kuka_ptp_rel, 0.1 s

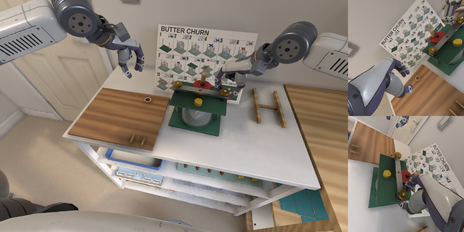R joints 99 42 -94 102 94 -54 4, 562 -80 176, 0 -1 -100, 56 83 0, 37, tips 15 22 124, 22 76 126, 7 72 125, -10 40 66, -21 39 60. L joints 102 65 -87 116 81 -70 35, 533 239 231, 0 0 -100, -95 32 0, 30, tips 15 -24 124, 24 -69 125, 6 -70 126, -10 -40 66, -21 -39 59. Torso joints 646. Base. Head 12 51. Camera 127 15 532, 62 13 -77, 21 -98 0

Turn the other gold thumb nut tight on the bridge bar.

R: PTP_REL {A1 -4.29, A2 -2.21, A3 5.71, A4 -4.84, A5 3.88, A6 -6.84, A7 -13.18}
R: GRIP(33.7)
R: SET_index({index_x 0.0, index_y -1.3, index_z 0.0})
L: PTP_REL {A1 -0.16, A2 0.10, A3 -0.09, A4 0.15, A5 -0.19, A6 0.19, A7 0.08}
L: GRIP(30.7)
SET_torso({t1 1.8})
